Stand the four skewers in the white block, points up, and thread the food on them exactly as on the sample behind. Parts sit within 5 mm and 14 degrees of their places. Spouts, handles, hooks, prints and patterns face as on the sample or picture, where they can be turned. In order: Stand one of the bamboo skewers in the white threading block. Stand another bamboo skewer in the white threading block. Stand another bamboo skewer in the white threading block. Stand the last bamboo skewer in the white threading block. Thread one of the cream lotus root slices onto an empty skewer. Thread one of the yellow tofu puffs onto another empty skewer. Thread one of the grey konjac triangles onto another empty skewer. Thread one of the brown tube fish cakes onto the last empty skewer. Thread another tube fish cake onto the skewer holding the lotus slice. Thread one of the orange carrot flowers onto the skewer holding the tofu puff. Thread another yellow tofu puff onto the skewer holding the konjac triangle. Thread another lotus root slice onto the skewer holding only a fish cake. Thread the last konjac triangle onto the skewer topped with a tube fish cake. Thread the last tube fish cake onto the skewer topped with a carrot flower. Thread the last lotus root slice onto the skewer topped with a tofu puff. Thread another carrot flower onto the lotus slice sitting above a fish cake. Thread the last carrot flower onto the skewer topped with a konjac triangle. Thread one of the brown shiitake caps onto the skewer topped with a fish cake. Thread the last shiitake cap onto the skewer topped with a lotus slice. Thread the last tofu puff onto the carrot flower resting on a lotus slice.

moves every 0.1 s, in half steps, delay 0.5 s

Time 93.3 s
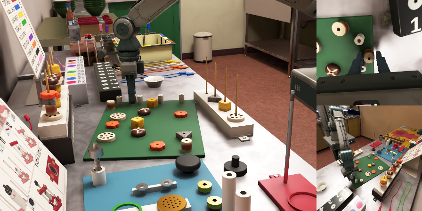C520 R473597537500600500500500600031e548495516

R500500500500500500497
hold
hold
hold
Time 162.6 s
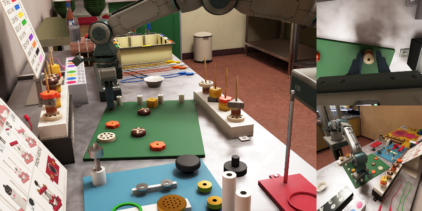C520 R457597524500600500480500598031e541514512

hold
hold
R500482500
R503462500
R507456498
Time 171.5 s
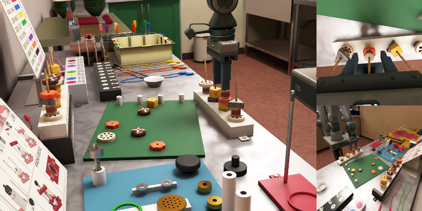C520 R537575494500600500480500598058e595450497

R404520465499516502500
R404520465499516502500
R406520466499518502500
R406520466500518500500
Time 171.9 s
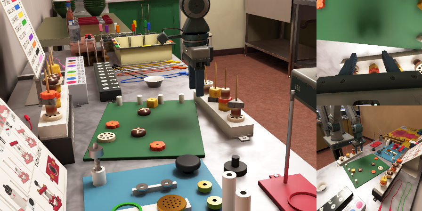C520 R517578488500600500487500599058e580459491

R404520465500516500500
R404520465500516503500
R405520468500514503500
R409518469499512502500
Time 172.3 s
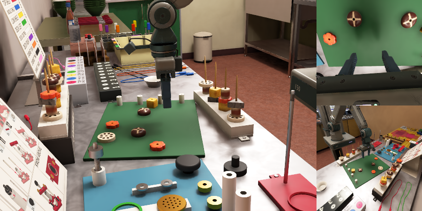C520 R496582480500600500500500600058e567472486

R416516473499510502500
R437512479
R457508486
R478502492
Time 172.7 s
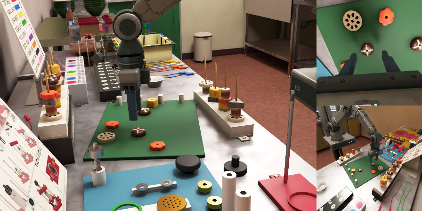C520 R475587473501600500512500599058e554490482

hold
hold
R499498502500502500500
hold
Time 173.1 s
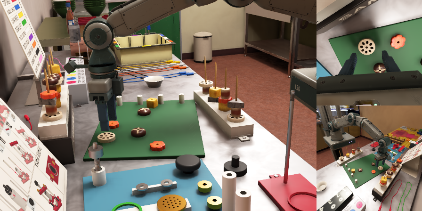C520 R461590468500600500516500599058e545510482

R500500500500500500500
R500502500500500500497
R501510498
R503520500500500500497
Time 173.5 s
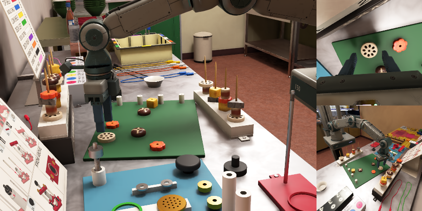C520 R460590468500600500517500599058e545511482

R503530500
R500536500
R500534500
R500522500
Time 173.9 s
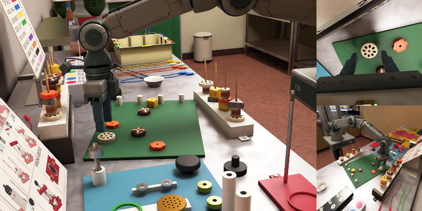C520 R460591468500600500517500599055e545512482

R500512500
hold
hold
R502498501500500500497
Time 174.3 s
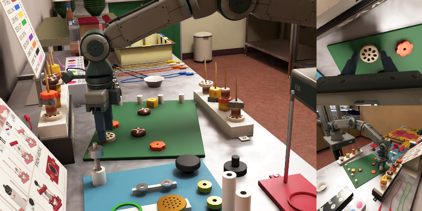C520 R460598468500600500517500599052e544515482

hold
hold
R500500500500500500497
hold
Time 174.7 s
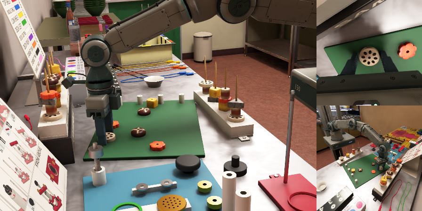C520 R460599468500600500517500599052e544516482

R500500500500500500497
hold
hold
hold
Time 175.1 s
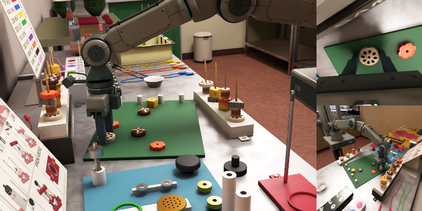C520 R460599468500600500517500599046e544515482

hold
R500484500
R502464501
R511444506500498500500
R524434515500496500500
R547436531500494500500
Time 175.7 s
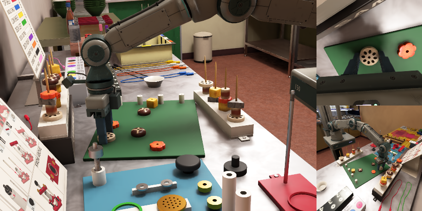C520 R460599468500600500517500599044e544516482

R571446546500492500500
R585454554500490500500e561384511
R588458554500488500500
R588462554501488498500
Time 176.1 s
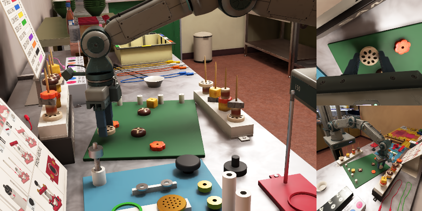C520 R462590469500600500516500599044e547505482

R588462557501488498500
R587462558501486498500
R588462557501486498500
R586462556498486499500
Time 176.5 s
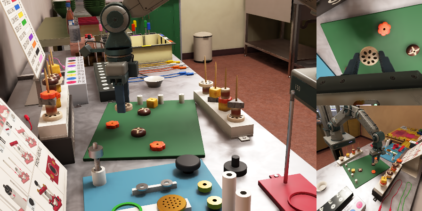C520 R477579479499600500509500600044e559481485

R586462556498488499500
R586462556501488498500
R586462556501490498500
R582466555501492498500
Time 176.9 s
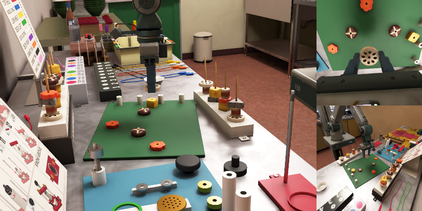C520 R499570492499600500498500600044e574464492

R577472551501492498500
R561482540
R541490526
R520496514
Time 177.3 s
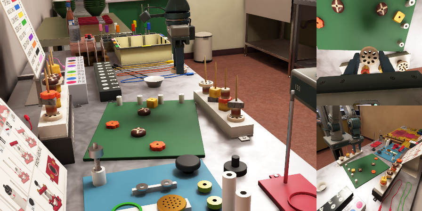C520 R515562503499600500490500599044e590452499

hold
hold
hold
hold
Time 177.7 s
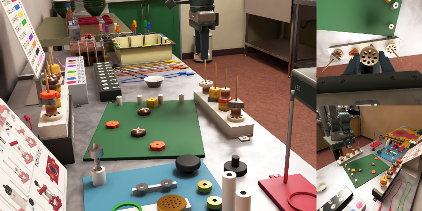C520 R531557512500600500485500599044e602447504

R516504503
R530510504
R533516504
R526520503
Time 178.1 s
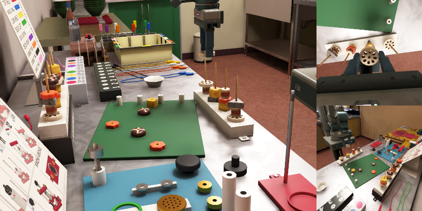C520 R532557513500600500486500599044e603446504

R514522501
R504520501
R500520500
R500518500500500500509
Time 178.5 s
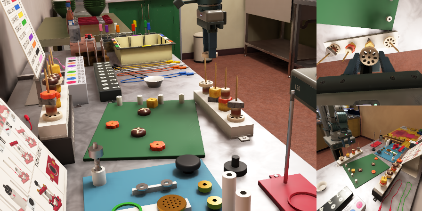C520 R536558514500600500486500599044e605445505

R500512500
hold
hold
R500496500
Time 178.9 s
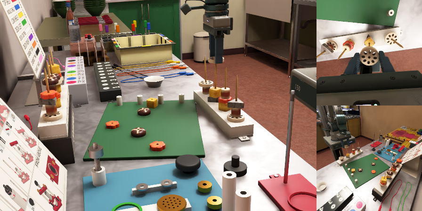C520 R539563514500600500486500599044e604446505

R500486500
R500476500
R500472500
R500472500
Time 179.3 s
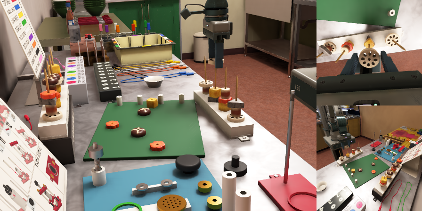C520 R539565514500600500486500599053e603446504

R498482499
R500494500
hold
hold
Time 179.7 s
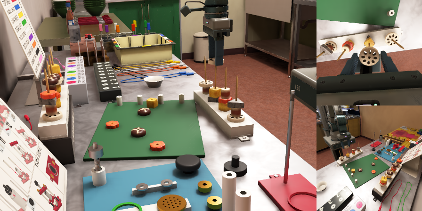C520 R539561514500600500486500599053e606445505

R500500500500500500460
hold
hold
hold
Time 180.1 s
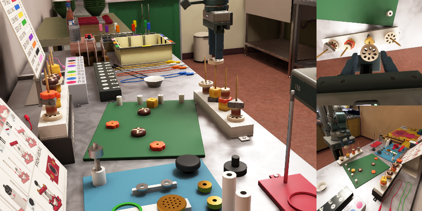C520 R539558514500600500486500599053e607445505

R500502500
R500508500
R500514500
R500518500
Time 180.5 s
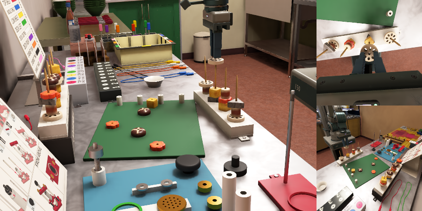C520 R539558514500600500486500599013e607445505

R500520500
R500528500
R500540500
R500542500
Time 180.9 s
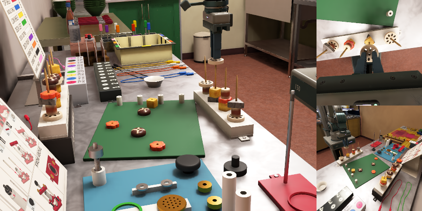C520 R539560514500600500486500599013e606445505

R500542500
R502544501
R502544501
R503542500
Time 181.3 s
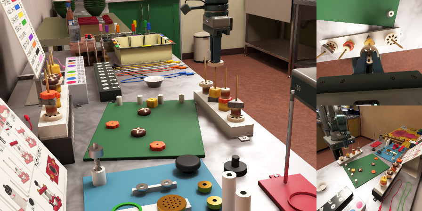C520 R538564514500600500485499599013e603446505

R503542500
R500542500
R502542501
R502536501
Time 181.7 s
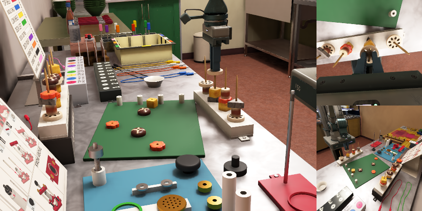C520 R538570514500600500485500599013e599448504

R503528500
R501524498
R503524500
R502524501
